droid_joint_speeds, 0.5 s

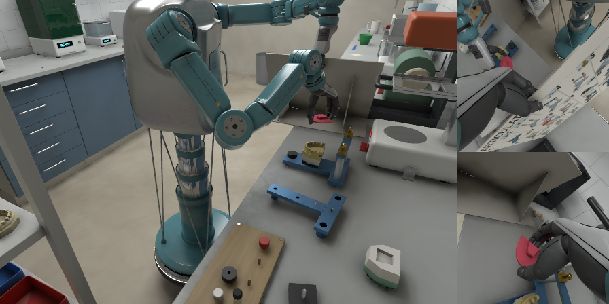R joints 41 27 -33 113 39 -88 14, 487 -128 1019, 0 0 -100, 85 53 0, 53, tips 15 13 124, 24 80 126, 6 80 125. L joints 94 15 -75 78 86 -100 -48, 502 88 1144, 25 51 -82, 25 79 57, 0, tips 17 -39 124, 25 -52 126, 9 -51 125. Torso joints 385. Base. Camera 310 -999 1399, -12 85 -52, 99 14 -1

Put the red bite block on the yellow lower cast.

[-0.16, 0.06, 0.09, 0.24, -0.41, -0.26, 0.60, 0.61, 0.000, 0.000, 0.000, 0.000, 0.000, 0.000, 0.000, 0.000, 0.000, 0.00, 0.00, 0.00, 0.00, 0.00, 0.00, 0.00, 1.00, 0.000, 0.000, 0.000, 0.000, 0.000, 0.000, 0.000, 0.000, 0.000, 0.000, 0.000, 0.000, 0.000]
